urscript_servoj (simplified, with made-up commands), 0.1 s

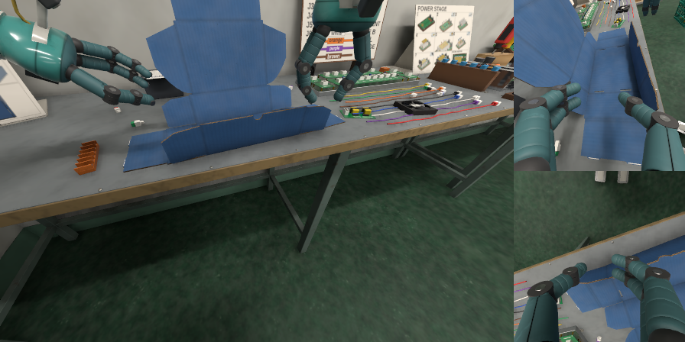R joints 114 40 -107 80 113 -66 -42, 531 -82 921, 0 0 -100, -13 99 0, 35, tips 0 -27 146, 12 25 147, -12 26 147. L joints 20 51 2 111 81 -59 41, 508 256 926, 56 -63 -54, -83 -49 -27, 54, tips 0 36 146, 12 -34 146, -12 -35 147. Torso joints 467. Base. Head 6 42. Camera 191 9 1023, 74 8 -67, 10 -99 0
right: servoj([1.9966, 0.6967, -1.8722, 1.4003, 1.9807, -1.1552, -0.7359])
right: rq_move(183)
right: set_thumb([0.000, -0.027, 0.146])
right: set_index([0.012, 0.025, 0.147])
right: set_middle([-0.012, 0.026, 0.147])
left: servoj([0.3431, 0.8842, 0.0340, 1.9310, 1.4169, -1.0348, 0.7171])
left: rq_move(146)
left: set_thumb([0.000, 0.036, 0.146])
left: set_index([0.012, -0.034, 0.146])
left: set_middle([-0.012, -0.035, 0.147])
set_torso([0.467])
set_base([0.000, 0.000, 0.0000])
set_head([0.1043, 0.7338])

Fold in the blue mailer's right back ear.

right: servoj([1.9928, 0.6979, -1.8720, 1.3960, 1.9815, -1.1546, -0.7418])
right: set_thumb([0.000, -0.026, 0.146])
left: servoj([0.3487, 0.8825, 0.0284, 1.9283, 1.4126, -1.0355, 0.7229])
left: rq_move(145)
left: set_thumb([0.000, 0.037, 0.146])
left: set_index([0.012, -0.035, 0.146])
set_base([0.002, -0.003, 0.0101])
set_head([0.1041, 0.7320])
